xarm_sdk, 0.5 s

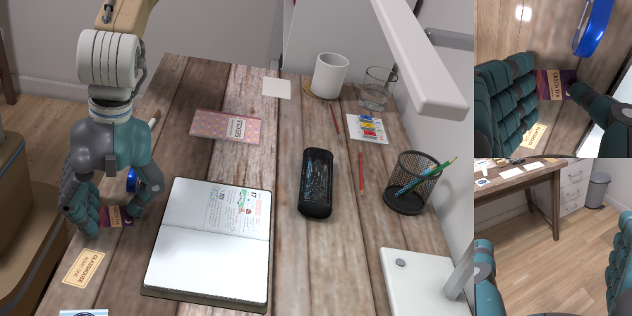R 606 28 152, 50 75 -43, 82 -57 -4, 156, tips 0 -96 181, 43 93 184, 14 93 184, -14 93 184, -43 93 184. L 392 596 27, 0 0 -100, -28 96 0, 45, tips 0 36 180, 43 -34 183, 14 -34 183, -14 -34 183, -43 -34 183. Camera 963 777 590, -80 1 -60, -9 99 13
right.set_servo_cartesian([606.0, 27.5, 152.4, -174.5, -64.7, 50.4])
right.set_gripper_position(850)
right.move_thumb(0.0, -95.8, 180.6)
right.move_index(42.7, 92.8, 183.7)
right.move_middle(14.2, 92.8, 183.7)
right.move_ring(-14.2, 92.8, 183.7)
right.move_little(-42.7, 92.8, 183.7)
left.set_servo_cartesian([391.8, 595.7, 26.6, -179.8, -0.1, -163.7])
left.set_gripper_position(243)
left.move_thumb(0.0, 36.4, 179.9)
left.move_index(42.7, -34.1, 183.4)
left.move_middle(14.2, -34.1, 183.4)
left.move_ring(-14.2, -34.1, 183.4)
left.move_little(-42.7, -34.1, 183.4)

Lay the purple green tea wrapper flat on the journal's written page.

right.set_servo_cartesian([605.4, 26.8, 152.7, -174.5, -64.8, 50.4])
left.set_servo_cartesian([391.5, 594.6, 14.9, -180.0, 0.3, -163.7])
left.set_gripper_position(247)
left.move_thumb(0.0, 37.4, 180.8)
left.move_index(42.7, -33.7, 183.7)
left.move_middle(14.2, -33.7, 183.7)
left.move_ring(-14.2, -33.7, 183.7)
left.move_little(-42.7, -33.7, 183.7)
